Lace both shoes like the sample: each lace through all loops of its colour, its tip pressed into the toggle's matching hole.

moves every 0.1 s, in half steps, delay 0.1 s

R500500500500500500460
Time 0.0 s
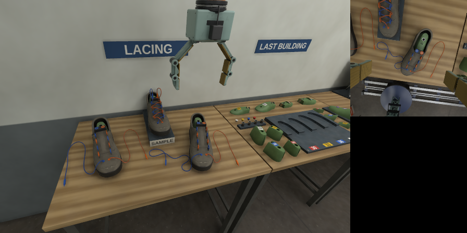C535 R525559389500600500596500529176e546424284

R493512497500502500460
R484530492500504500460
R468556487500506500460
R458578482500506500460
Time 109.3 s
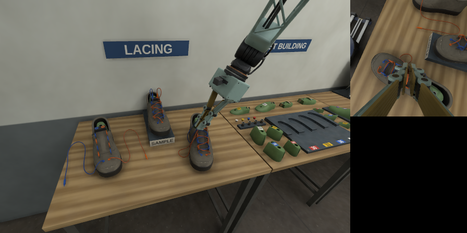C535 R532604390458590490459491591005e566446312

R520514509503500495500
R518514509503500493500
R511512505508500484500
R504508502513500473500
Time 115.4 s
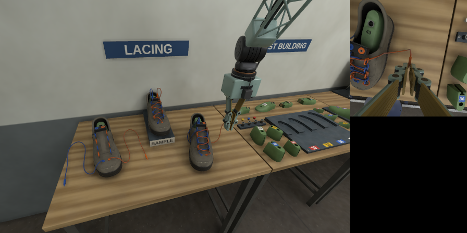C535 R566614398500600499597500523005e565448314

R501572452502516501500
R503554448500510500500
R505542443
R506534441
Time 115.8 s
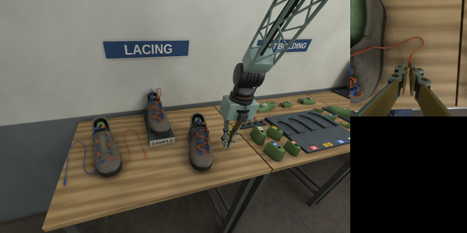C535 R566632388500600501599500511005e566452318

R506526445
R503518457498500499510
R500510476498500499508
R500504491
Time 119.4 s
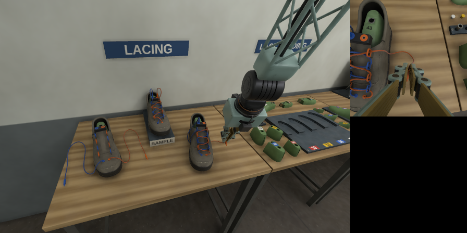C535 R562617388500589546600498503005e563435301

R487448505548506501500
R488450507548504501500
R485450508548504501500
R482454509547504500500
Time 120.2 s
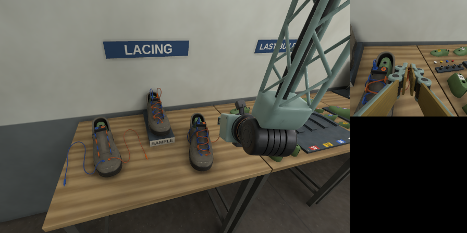C535 R555598391502546589600499498005e555440305

R450480521548496501500
R446492521547494500500
R448502517544494501500
R451514514539494501500
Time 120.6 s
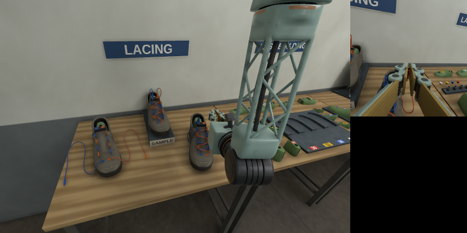C535 R545593394499517599600500501005e545458322

R463522509530494501500
R476524504518496500500
R488520503
hold
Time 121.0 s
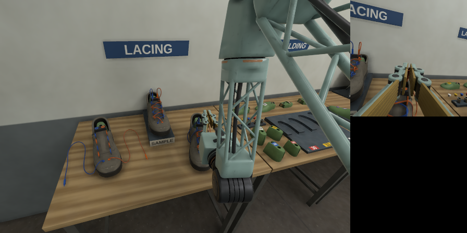C535 R538596396496500600600500504005e536480335

R499506502
hold
hold
hold
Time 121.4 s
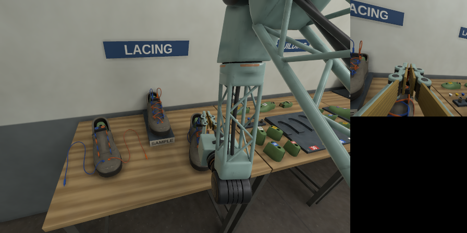C535 R538597396496500600600500504005e536482336

hold
hold
hold
R498510499
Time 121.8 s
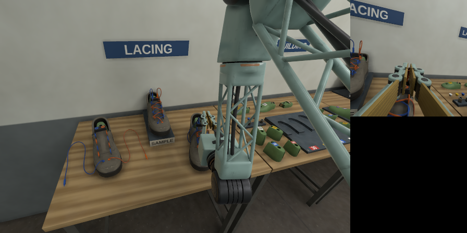C535 R538597396496500600600500504005e536482336

R498520499
R500520500502500501500
R500514500
R500510500
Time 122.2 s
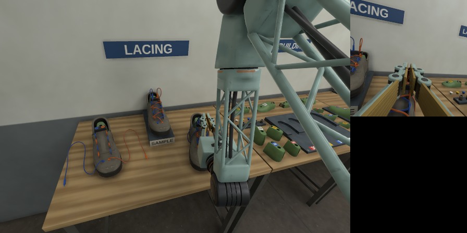C535 R537601396496500600600500504005e535486338

R500510500
R500514500
R500518500
R500522500
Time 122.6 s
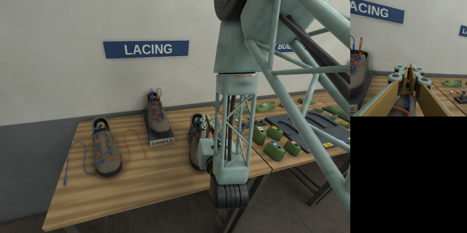C535 R537602396496499600600500504005e535489340

R499524502
hold
hold
R500506500
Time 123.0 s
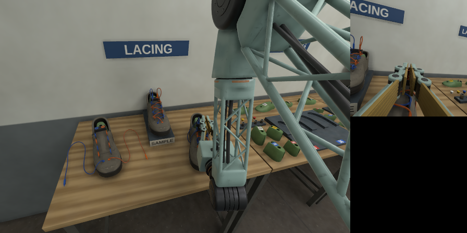C535 R537604396496497600600500504005e535492341

R500498500
hold
R500498500
hold
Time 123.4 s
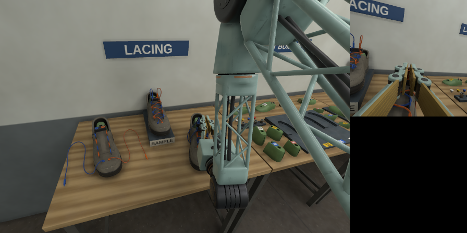C535 R537604396496500600600500504005e535489340

hold
hold
R498500499500500500510
R498502499500500500506
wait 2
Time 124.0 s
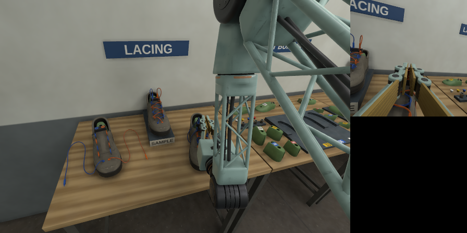C535 R537604396496500600600500504007e535489340

R501500498
R502498487
R502496477
R501494470
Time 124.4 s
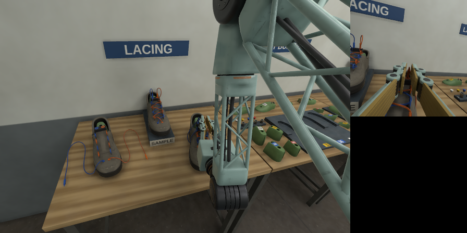C535 R537604395496500600600500504012e535490340

R497494470497500501522
R476494475488496503500
R449496480478492505500
R420492477471488506500
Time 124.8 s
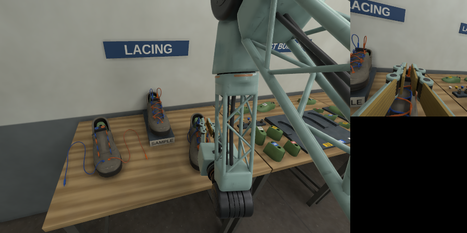C535 R536603389495504600600501505015e533486338

R398492472464486505500
R387490464463484504500
R380490463461482503500
R378492464459482503500
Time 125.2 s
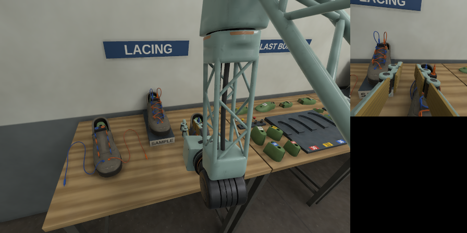C535 R516601383485524596599507514034e522464321

R378488462459482503500
R378492462458482500500
R382498464457480497500
R384504465455480496500
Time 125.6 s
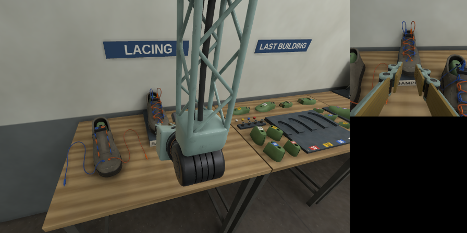C535 R490600375475547584597513522034e514442297

R386512466456482495500
R384518465455482492500
R384524465455482488500
R386524466458482487500
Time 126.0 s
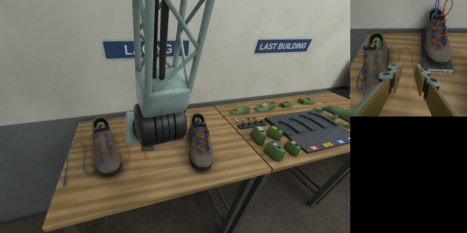C535 R465602367469570564595516528034e511431281

R383526467459482485500
R380530468459482483500
R374530467461484479500
R366530461465484477500
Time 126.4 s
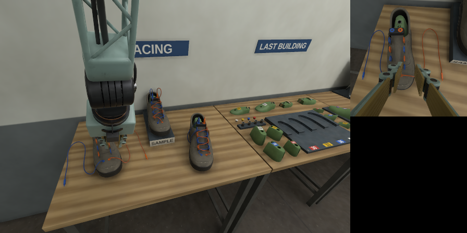C535 R439609359474591533593514534034e498436279

R357532456468482478500
R371534463472484480500
R379540467478486481500
R392548471482488482500
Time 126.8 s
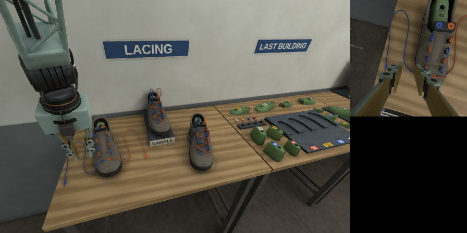C535 R413614351488599512591506542034e481448280

R416560480486490487500
R443572489492494494500
R468572494496496500500
R488562501
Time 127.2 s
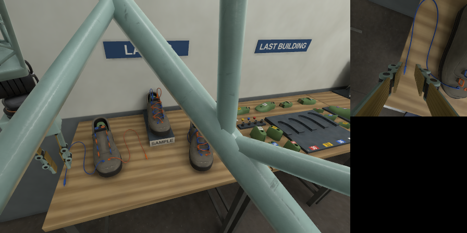C535 R394626345501600501588499548034e463467284

R499542506501500503500
R503520504501500503500
hold
R501498503
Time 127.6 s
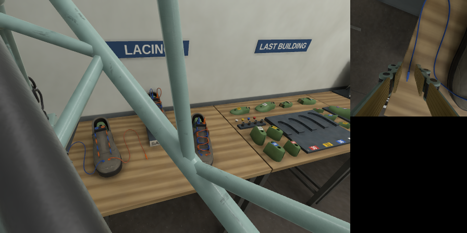C535 R393635345501600500587499549034e459473286

hold
hold
R504510502500506500484
R506518501500512500500
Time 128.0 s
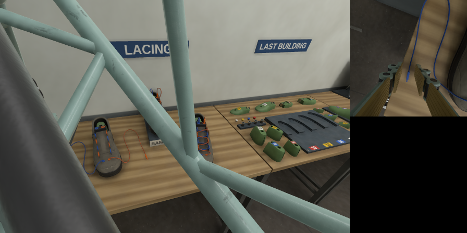C535 R393635345500600500587500549034e460473286

R506522501
R502516501500504500476
R500510500
R500504500
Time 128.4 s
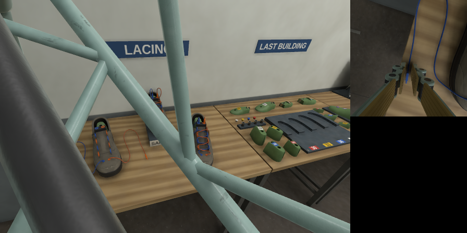C535 R394639345500600500590500544009e459475288

hold
R500498500
R504478497500496500500
R511454490502490501500
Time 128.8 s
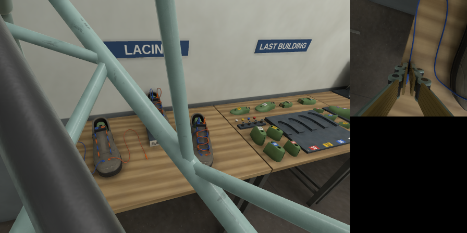C535 R394639345500600500590500543005e459475288

R531440468507470503500
R551444449511448505500
R564452435513436506500
R567456432510432507500
